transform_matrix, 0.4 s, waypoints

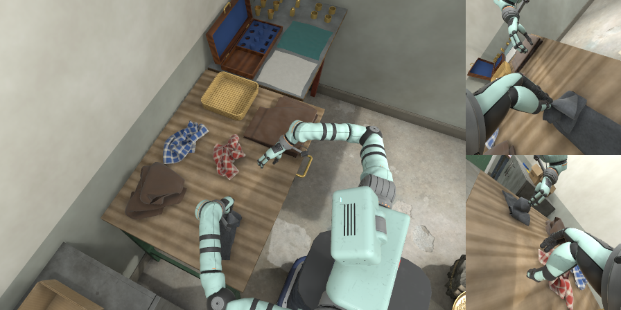R 483 -285 902, 17 20 -96, 62 74 26, 49, tips 13 9 104, 17 70 105, 4 70 105. L 540 -28 897, 0 4 -100, 5 100 4, 0, tips 11 -36 104, 18 -40 105, 2 -41 107. Base. Camera 256 355 2148, 26 -43 -86, -89 -45 -5
right matrix: -0.763 0.624 0.171 0.483 0.647 0.736 0.200 -0.285 -0.001 0.263 -0.965 0.902; gripper: 0.049; thumb: 0.013 0.009 0.104; index: 0.017 0.070 0.105; middle: 0.004 0.070 0.105
left matrix: -0.999 0.047 0.002 0.540 0.047 0.998 0.043 -0.028 0.000 0.043 -0.999 0.897; gripper: 0.000; thumb: 0.011 -0.036 0.104; index: 0.018 -0.040 0.105; middle: 0.002 -0.041 0.107
base: 0.000 0.000 0.000

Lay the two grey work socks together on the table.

right middle: 0.004 0.069 0.105
left matrix: -0.994 0.106 0.016 0.538 0.107 0.987 0.120 -0.056 -0.003 0.121 -0.993 0.899; thumb: 0.017 -0.068 0.085; index: 0.015 -0.018 0.092; middle: 0.005 -0.027 0.097
